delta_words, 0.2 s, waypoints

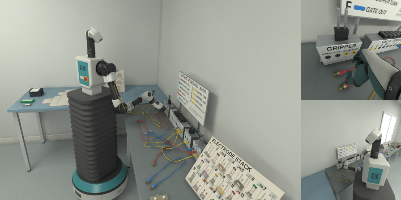R 133 798 1740, 20 90 38, 90 -2 -43, 18, tips 17 24 106, 17 70 107, 6 44 74, -10 40 66, -22 39 60. Base. Camera 846, 1 37 93, 100 -4 0

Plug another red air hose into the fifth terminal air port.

R left 3 down 12 away 11 ccw 1 tipleft 1 open 1t500500500i500500500m500500499r500500499l500500500 B500500500
